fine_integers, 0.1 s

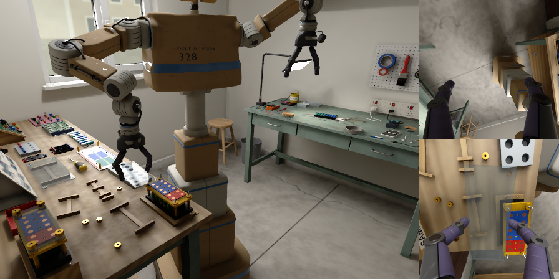R 327 -349 937, 0 0 -100, -25 97 0, 71, tips 0 -45 146, 0 42 147. L 362 303 1242, 0 0 -100, 0 -100 0, 126, tips 0 75 146, 0 -74 147. Base. Camera 1157 -440 1371, -85 38 -36, 41 91 0
32664,-34943,93666,3877,-31144,-9,7087,0,-4526,14589,0,4221,14658,36231,30348,124222,-31411,-17,29,12610,0,7456,14602,0,-7403,14656,0,0,0

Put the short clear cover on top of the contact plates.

34305,-31251,93715,4564,-31130,-19,5609,0,-3647,14520,0,3037,14556,36220,30369,124221,-31425,-18,34,12610,0,7456,14602,0,-7403,14656,-5,-3,1
